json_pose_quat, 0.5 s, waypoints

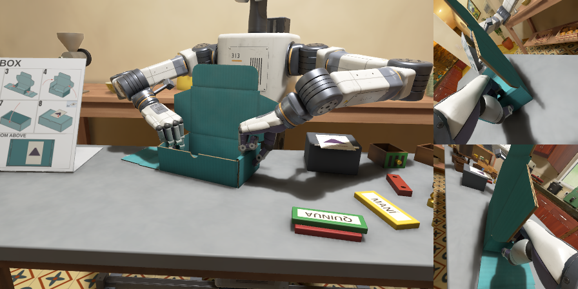R 541 -13 30, -12 24 -96, 31 93 19, 0, tips 11 42 123, 17 52 126, 6 45 63, -10 43 56, -22 42 50. L 544 198 41, 1 -19 -98, -1 98 -19, 0, tips 17 -36 123, 17 -56 123, 6 -46 61, -10 -43 56, -22 -42 51. Base. Camera 1151 444 287, -83 -46 -31, -49 87 1
{"right": {"position": [0.541, -0.013, 0.030], "rotation": [0.077, -0.152, -0.979, -0.109], "gripper": 0.000, "thumb": [0.011, 0.042, 0.123], "index": [0.017, 0.052, 0.126], "middle": [0.006, 0.045, 0.063], "ring": [-0.010, 0.043, 0.056], "little": [-0.022, 0.042, 0.050]}, "left": {"position": [0.544, 0.198, 0.041], "rotation": [0.007, -0.005, 0.995, -0.096], "gripper": 0.000, "thumb": [0.017, -0.036, 0.123], "index": [0.017, -0.056, 0.123], "middle": [0.006, -0.046, 0.061], "ring": [-0.010, -0.043, 0.056], "little": [-0.022, -0.042, 0.051]}, "base": [0.000, 0.000, 0.000]}

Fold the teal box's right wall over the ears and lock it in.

{"right": {"position": [0.534, -0.018, 0.025], "rotation": [0.082, -0.200, -0.970, -0.113], "thumb": [0.020, 0.070, 0.109], "index": [0.024, 0.018, 0.107], "little": [-0.022, 0.042, 0.051]}, "left": {"position": [0.557, 0.191, 0.034], "rotation": [-0.003, 0.041, 0.997, -0.069], "thumb": [0.018, -0.063, 0.111], "index": [0.021, -0.031, 0.111], "middle": [0.006, -0.045, 0.063]}}
